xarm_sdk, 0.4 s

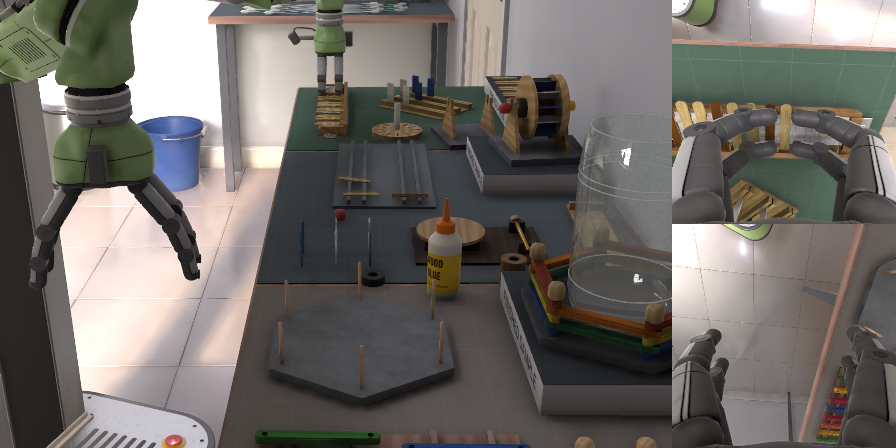R 461 -415 130, 0 0 -100, 89 45 0, 126, tips 18 -74 147, 18 74 147, -18 74 147, -18 -74 147. L 256 706 18, 0 0 -100, -35 94 0, 12, tips 19 14 130, 18 -14 131, -18 -14 130, -18 15 131. Base. Camera 951 -1078 503, -33 86 -39, 93 36 -1
right.set_servo_cartesian([461.5, -415.3, 129.5, -179.9, 0.2, 117.0])
right.set_gripper_position(850)
right.move_thumb(18.4, -73.8, 146.7)
right.move_index(18.4, 73.7, 146.7)
right.move_middle(-18.4, 73.7, 146.7)
right.move_ring(-18.4, -73.7, 146.7)
left.set_servo_cartesian([255.6, 705.9, 18.1, 180.0, 0.0, -159.6])
left.set_gripper_position(81)
left.move_thumb(18.7, 14.0, 130.0)
left.move_index(18.4, -14.1, 131.0)
left.move_middle(-18.4, -14.4, 130.5)
left.move_ring(-18.4, 15.0, 130.8)
base.move(0.0, 0.0, 0.0)

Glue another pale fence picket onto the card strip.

right.set_servo_cartesian([461.6, -415.5, 129.4, -180.0, 0.2, 117.0])
left.set_servo_cartesian([282.4, 653.2, 46.2, 179.9, 0.1, -160.3])
left.set_gripper_position(86)
left.move_thumb(18.7, 13.6, 130.0)
left.move_index(18.4, -14.2, 131.2)
left.move_middle(-18.4, -14.6, 130.6)
left.move_ring(-18.4, 14.1, 130.8)
base.move(-0.1, 0.1, 0.0)
